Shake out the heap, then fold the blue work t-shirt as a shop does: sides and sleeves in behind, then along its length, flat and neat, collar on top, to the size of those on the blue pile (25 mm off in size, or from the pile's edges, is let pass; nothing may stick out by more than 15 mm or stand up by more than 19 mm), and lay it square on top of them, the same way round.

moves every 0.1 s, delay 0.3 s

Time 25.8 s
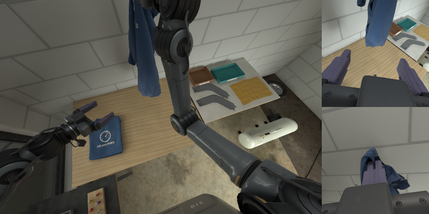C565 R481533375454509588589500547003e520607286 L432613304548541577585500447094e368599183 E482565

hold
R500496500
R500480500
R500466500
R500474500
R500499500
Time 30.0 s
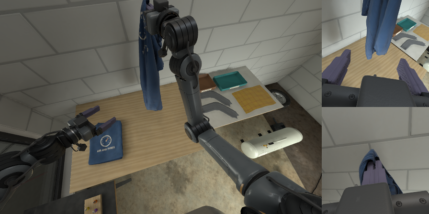C558 R491545374460508591592500540003e538617283 L437615306554541574581500441094e365601190 E486558

hold
hold
hold
hold
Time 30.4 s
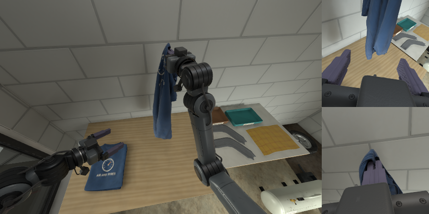C548 R506548371470508595595500530003e543620276 L445618309561541568574500433094e361604201 E492548

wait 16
Re504499502
Re516497506
Re525495509
Re528492510
Re527490509
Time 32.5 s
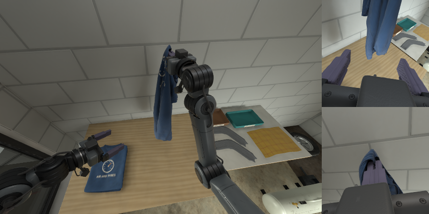C548 R506548371470508595595500530003e547620277 L445618309561541568574500433094e361604202 E492548

Re527488509
Re528485509
Re529483509
Re529481508
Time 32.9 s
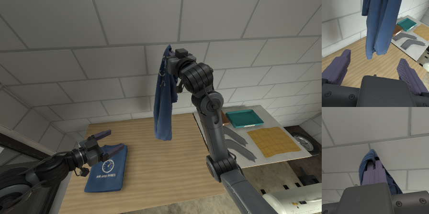C548 R506548371471508595596500529003e560616281 L445618309561541568574500433094e361604202 E492548

Re528477508
R499499500e528474507
Re528472506
Re528469505
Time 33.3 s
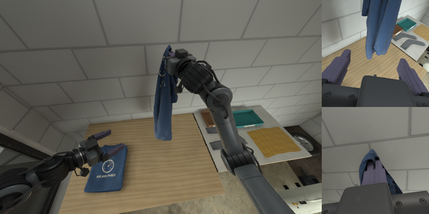C548 R506548371471508595596500529003e574607285 L445618309561541568574500433094e361604202 E492548

Re526467503
Re523465501
R500500499499498500500e521469500
R500501497499495500500e515483498 L500499500500501500500
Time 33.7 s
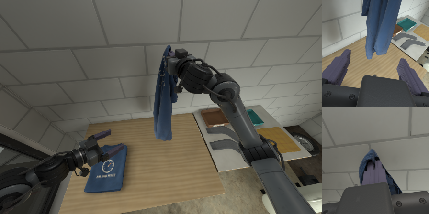C548 R506547371471508595596500530003e587593287 L445618309561541568574500433094e361604202 E492548

R499500494500492500500 L499498500500502499500
R497500491500489499500 L498496500500503499500
R497500489499486499500 L498496499500503500500
R497500489499485499500 L498496499500503500500
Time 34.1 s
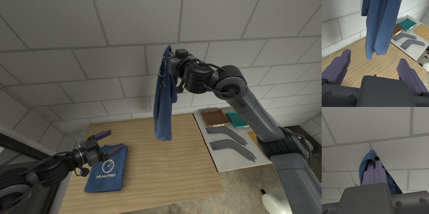C548 R506548370466509594594500534003e594585286 L445617309562541567573500432094e360604202 E492548

R497499489500485499500 L499497499500503500500
R497499489500485499500 L499496500500502500500
R498500488499485500500 L499496500501503500500
R498500488499485500500 L498496499501503499500
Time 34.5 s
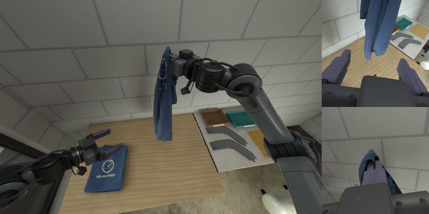C548 R504548365448510585585499552003e599586283 L444616309566540564570500429094e360602202 E492548

R498500488499485499500 L498496499500503499500
R497500488499485499500 L499496500500503500500
R498500488500486499500 L499496500500503500500
R499500488500486499500 L499496499500503500500
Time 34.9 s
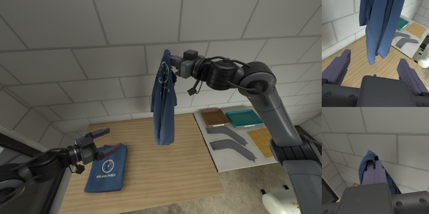C548 R503548360430511571571499570003e602587281 L443614308568539561567500426094e359601202 E492548

R498500487499485499500 L499496499501503500500
R498499487499485500500 L498496500501503499500
R499500487499485500500 L498496499500503499500
R499500487499485499500 L499496499500503500500
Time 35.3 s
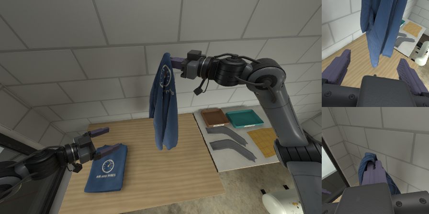C548 R502548354417513554554498584003e604586280 L443612308571539558563500423094e359601203 E492548

R499499487499485499500 L499496500500503500500
R499500487500485499500 L499496499500503500500
R499501488500486499500 L498496499500502500500
R499500488499486499500 L498496500500503499500
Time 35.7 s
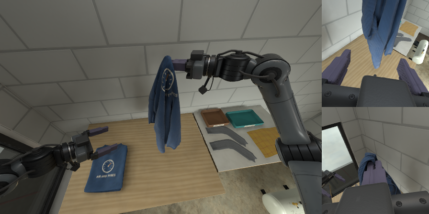C548 R502548348407515534534499594003e603584281 L442610308574538555560500420094e359600203 E492548

R500499487499486499500 L498496500501503499500
R500500488499486499500 L499497499501503500500
R500500489499488500500 L499497499500502500500
R500499492500491500500
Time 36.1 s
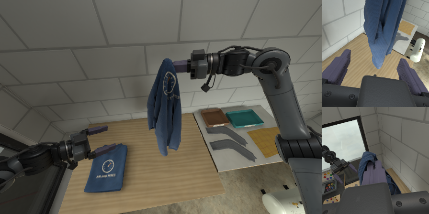C548 R501548343402516513513499599003e601581283 L441609308577537552556500417094e359599204 E492548

R501500495500494499500 L499499500500501500500
hold
L500499500
hold
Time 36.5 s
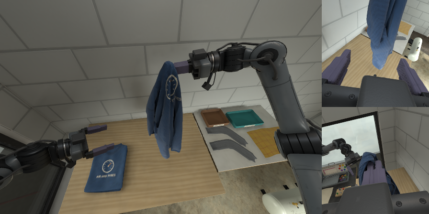C548 R501548338402517497497500600003e599577284 L441607307578537550554500416094e359599205 E492548

hold
hold
hold
hold
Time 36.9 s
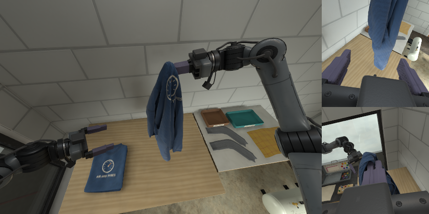C548 R502548338402518496495500600003e599576284 L441607307578537550554500416094e359599205 E492548

hold
hold
hold
hold
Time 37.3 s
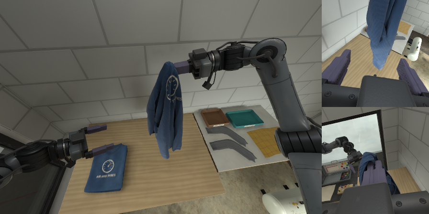C548 R502548338402518496496500600003e599576284 L441607307578537550554500416094e359599205 E492548

hold
hold
hold
hold
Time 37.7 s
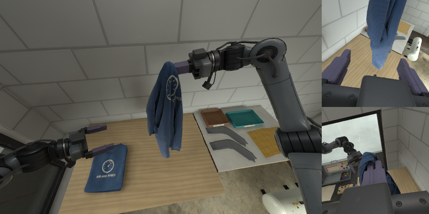C548 R502548338402518496496500600003e599576284 L441607307578537550554500416094e359599205 E492548

hold
hold
hold
hold
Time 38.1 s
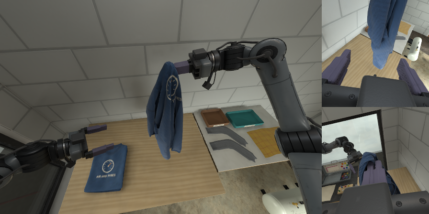C548 R502548338402518496496500600003e599576284 L441607307578537550554500416094e359599205 E492548

hold
hold
hold
hold
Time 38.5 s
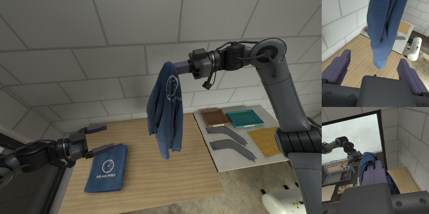C548 R502548338402518496496500600003e599576284 L441607307578537550554500416094e359599205 E492548

hold
hold
hold
hold
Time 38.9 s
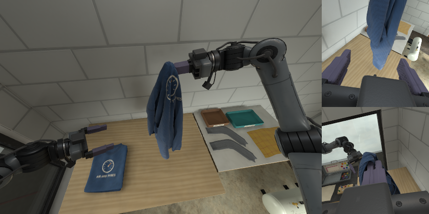C548 R502548338402518496496500600003e599576284 L441607307578537550554500416094e359599205 E492548

hold
hold
hold
hold
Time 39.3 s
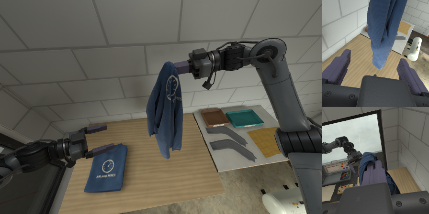C548 R502548338402518496496500600003e599576284 L441607307578537550554500416094e359599205 E492548

hold
hold
hold
hold
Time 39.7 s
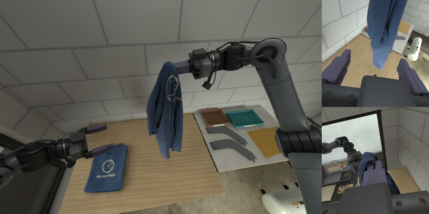C548 R502548338402518496496500600003e599576284 L441607307578537550554500416094e359599205 E492548

hold
R501500496500497500500 L503498502500502500500
R502500492500494500500 L506496504500505501500
R503499490500491501500e500491500 L509493506499507501500
R503500487500489501500e502487500 L510491507499508501500
R504501486500488500500e502483500 L511491507499509502500
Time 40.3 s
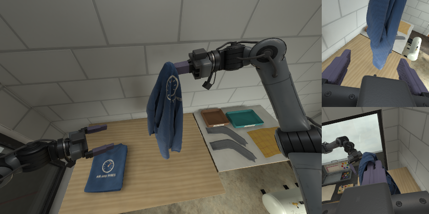C548 R502548337402518493493500600003e599576285 L442607308579537548552500414094e360600208 E492548

R504500485499488499500e501480500 L511491507499509502500
R504499485500488500500e500480498 L512490507500509502500
R505500486500488500500e498480500 L512490507500509502500
R505500486500488500500e497479500 L511490508499509502500
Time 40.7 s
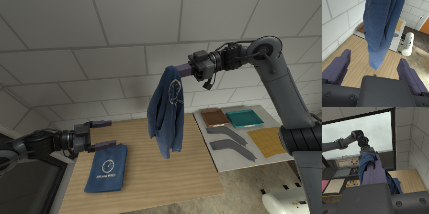C548 R503549331404517477477500597003e600569284 L446603311584540537540500408094e363600220 E492548

R504500486500488500500e497478499 L511491508499509501500
R504500487500488500500 L510492507499508501500
R504500488500490500500 L509493505500507501500e507487520
R503499491500493500500 L507493505500505501500e503485512
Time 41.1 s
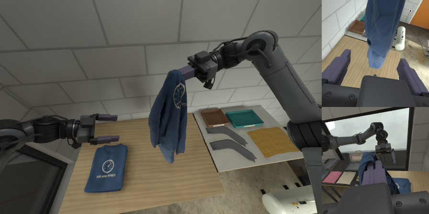C548 R505549325410517460459500591003e599560284 L452599314587542525527500404094e368597233 E492548

R502501494499495500500 L504496503500504501500e502488509
R501500497500497500500 L502498501
hold
hold
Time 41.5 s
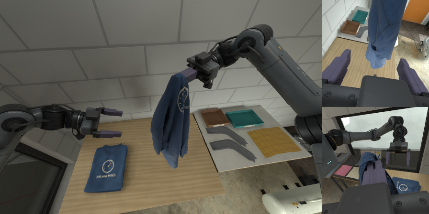C548 R507549320416517449448500585003e597553284 L455596316589543516517500402094e371592240 E492548

hold
hold
hold
hold
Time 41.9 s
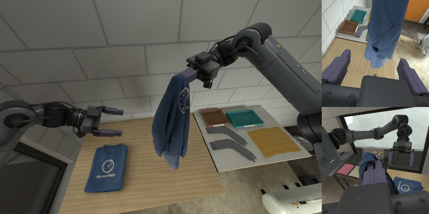C548 R507549320417517447446500584003e597552284 L456596316589544515516500401094e371592240 E492548

hold
hold
hold
hold
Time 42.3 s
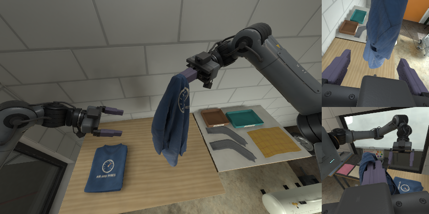C548 R507549320417517447446500584003e597552284 L456596316589544515516500401094e371592240 E492548

hold
hold
hold
L501500500499500500500
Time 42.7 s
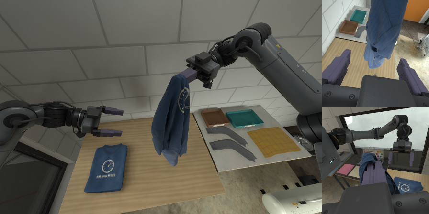C548 R507549320417517447446500584003e597552284 L456596316589544515516500401094e371592240 E492548

L505499499497499500500
L510499498494498499500
L515498496491497498500
L519497495489496497500
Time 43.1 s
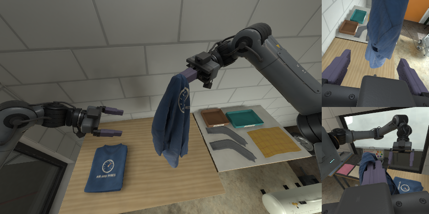C548 R507549320417517447446500584003e597552284 L456596316589544514517499401094e371592241 E492548

L521497495488496497500
L521498495488496498500
L520497495488496498500
L520497494488496497500
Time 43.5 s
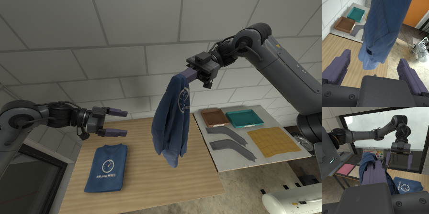C548 R507549320417517447446500584003e597552284 L463595314589543513521484404094e374594243 E492548

L520497494488496497500
L520497495488496497500
L515498497491497498500
L510499498494499499500
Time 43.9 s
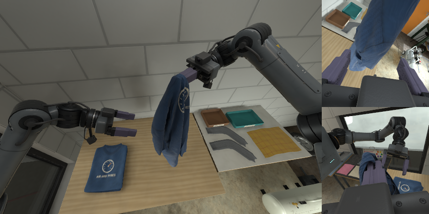C548 R507549320417517447446500584003e597552284 L472593312590542510526466410094e378597247 E492548

L505499499
hold
hold
L504502501
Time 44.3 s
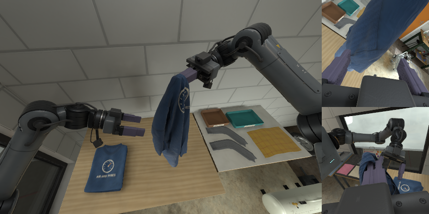C548 R507549320417517447446500584003e597552284 L478593311591541508528454416094e380598249 E492548

L509504501
L515507502
L518508503
L520509503
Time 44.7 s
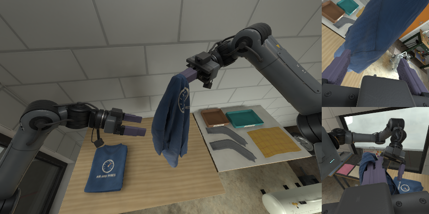C548 R507549320417517447446500584003e597552284 L480593311591541508528454416094e382599250 E492548

L519509503
L514507502500499500500
L509504501
hold
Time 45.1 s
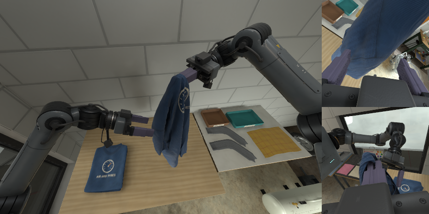C548 R507549320417517447446500584003e597552284 L488597312591541508528454416094e386601253 E492548

hold
L500500501500500500484
hold
hold
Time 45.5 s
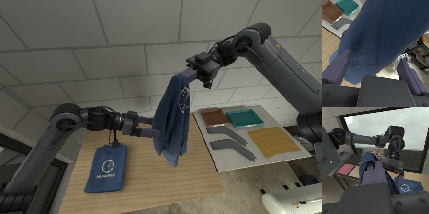C548 R507549320417517447446500584003e597552284 L491598312591541509529454416094e387602253 E492548

hold
hold
hold
hold
hold
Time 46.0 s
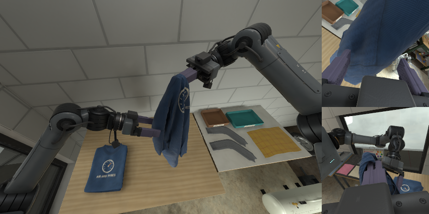C548 R507549320417517447446500584003e597552284 L491598312591541509529454416094e388602253 E492548

L500500500500500500483
hold
hold
hold
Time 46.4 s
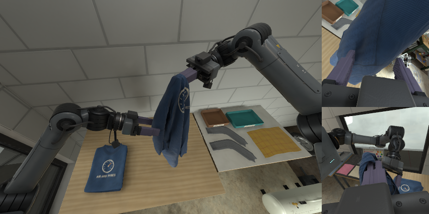C548 R507549320417517447446500584003e597552284 L491598312591541509529454416064e388602253 E492548

L500500500500500500490
L500500500500500500490
L500500500500500500493
hold
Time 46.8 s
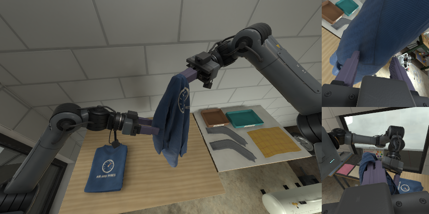C548 R507549320417517447446500584003e597552284 L491598312591541509529454416051e388602253 E492548

hold
hold
L500500500500500500490
L500500500500500500490
L500500500500500500494
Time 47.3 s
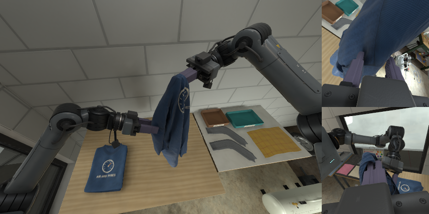C548 R507549320417517447446500584003e597552284 L491598312591541509529454416044e388602253 E492548

hold
hold
hold
hold
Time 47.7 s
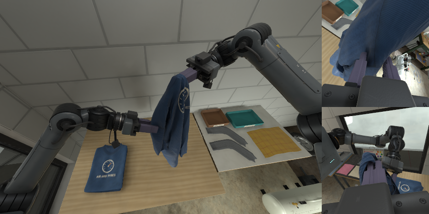C548 R507549320417517447446500584003e597552284 L491598312591541509529454416034e388602253 E492548

hold
L500500500500500500490
L500500500500500500490
L500500500500500500496
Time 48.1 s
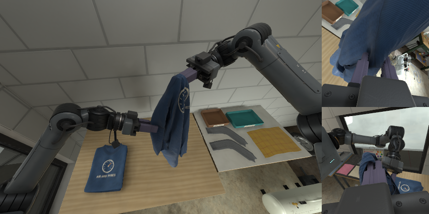C548 R507549320417517447446500584003e597552284 L491598312591541509529454416028e388602253 E492548

hold
hold
hold
L500500500500500500493
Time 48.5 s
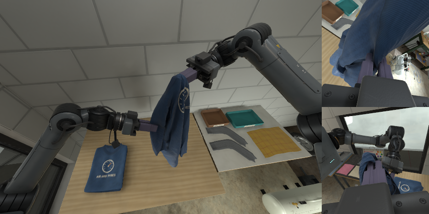C548 R507549320417517447446500584003e597552284 L491598312591541509529454416014e388602253 E492548

L500500500500500500493
hold
hold
hold
hold
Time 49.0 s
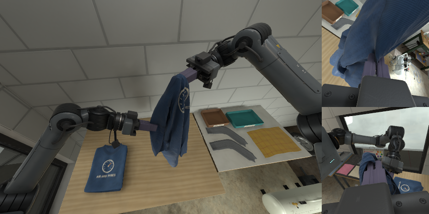C548 R507549320417517447446500584003e597552284 L491598312591541509529454416006e388602253 E492548

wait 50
R504500501500501500500 L495493501503501502500
R508501501500502499500 L489486501506503503500
R511502502500503499500e515503493 L484479502508504505500e490475503
R514502503501504498500 L482475503510504507500e487465503
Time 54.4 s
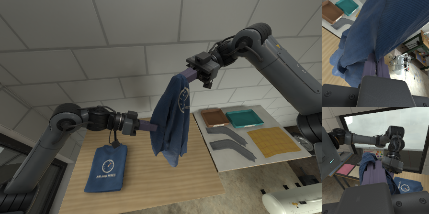C548 R507549320417517447447500585003e597553283 L491598312591541509529455416006e387601254 E492548

R515503503501505498500 L483471503511505507500e488459504
R513505503501505498500 L487470503510505507500e490459501
R513506504501506498500 L491470504510505507500e495459503
R513507504501506497500 L495469504509505507500e500459504
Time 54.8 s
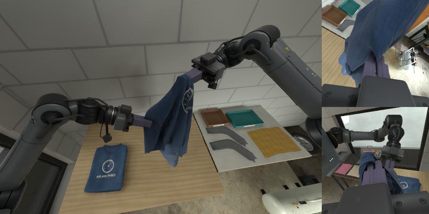C548 R512549321414520452451500587003e604554280 L484588313587548510527469409006e382587255 E492548

R514510503501507497500 L498468504508505507500e505458505
R514513503501507497500 L499467504507505507500e506456504
R513516504501507496500 L499467503506505507500e506452500
R510518504502508496500 L498467503506505507500e508450497
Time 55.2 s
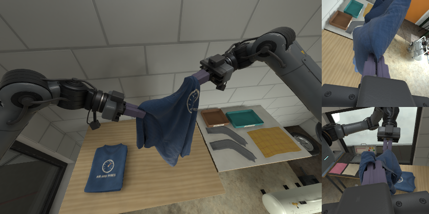C548 R518553323411524461460500592003e610557277 L480575315583555510522485404006e382569257 E492548

R506519503502508496500 L499468504505505507500e511454497
R502521502501507496500 L501469504504503506500e515458498
R497522501501507495500 L507469505502502505500e518460497
R494524501501507495500e506517495 L511471506500500504500e522459496
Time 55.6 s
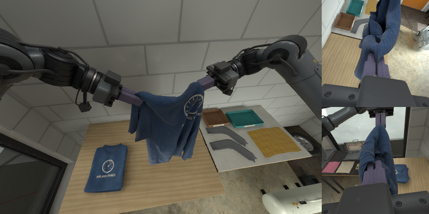C548 R523560324409530472471500596003e617563272 L480560317577563510515497401006e386548256 E492548

R492524501501507496500 L515473506500500504500e526465499
R490523500501506496500 L516477506500500503500e527470500
R490518499501504497500 L514483505500500502500e522476498
R492513500500503498500 L510488503500500502500e516483498
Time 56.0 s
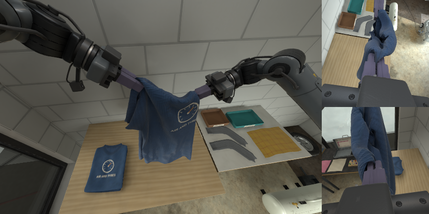C548 R522570325409536482481501598003e620569270 L483547319573568509513500401006e395531255 E492548

R496507500 L505493502
hold
L500500500
hold
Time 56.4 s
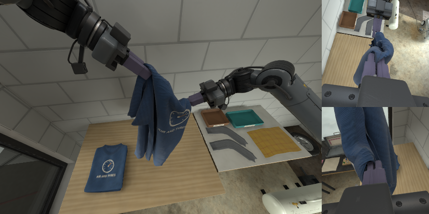C548 R518578324409540487487501599002e620572269 L489540320570571509512500401006e403523254 E492548

hold
hold
hold
hold
